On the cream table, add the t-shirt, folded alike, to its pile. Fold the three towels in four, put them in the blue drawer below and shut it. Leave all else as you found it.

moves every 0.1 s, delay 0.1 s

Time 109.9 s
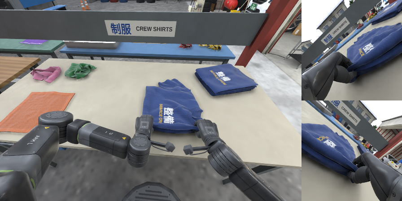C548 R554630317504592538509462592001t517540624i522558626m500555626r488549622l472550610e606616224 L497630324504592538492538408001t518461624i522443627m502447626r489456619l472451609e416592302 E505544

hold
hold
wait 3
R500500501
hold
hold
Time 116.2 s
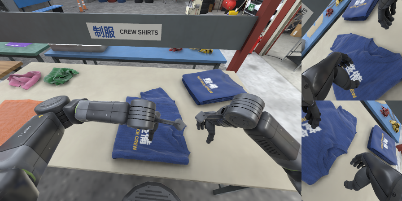C548 R555615306503596473493527596058t515510625i521583625m504583625r488583622l472585609e614599257 L501615310496599484475483405057t515489625i521417625m504417625r487417622l472415609e421580309 E505544

hold
hold
R497497506501498500500e503493504 L500498498500503500500t500497500i500504500m500503500r500503500l500504500
R496496514502495501500e505486509 L503498497501506500500t500491500i500509500m500509500r500509500l500509500
R495494523503492501500e506481513 L505498496501509499500t500496500i500502500m500501500r500506500l500505500
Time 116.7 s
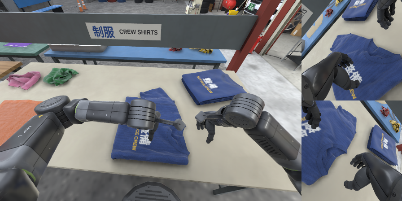C548 R555615307503596473492527596058t515510625i521583625m504583625r488583622l472585609e614598258 L502615310496599484473483405056t515489625i521418625m504418625r487417622l472416609e421580309 E505544

R494493529503490501500e501484516 L507498495501511499500t501481497i500509499m500505499r500506500l500505500
R492493533504489501500e495491517 L508497494502513499500t500498500i500504500m500504500l500503500
R490495532504489502500 L508498493502513499500t500498500m500505500r500503500
R490495532504489502500 L509498492501513499500t500498500i500502500m500501500
R490495532505489502500 L510498492501513499500t502480495i500510498m500504499
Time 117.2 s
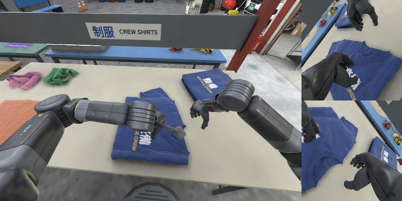C548 R551612324505598480473521594058t515510625i521583625m504583625r488583622l472585609e612591268 L506614307494599488453486413037t515479624i521427625m504426625r487426622l472424609e421579309 E505544

R489497530505490502500 L510498492502513498500t500496500i500503500m500502500
R488497530504490501500 L511498492502513498500t499507501i500498500m500501500
R488497530504489501500 L512498491501513499500i500494501
R488498529505489501500 L512499492501513499500
R488499529505489502500 L512499492502513499500
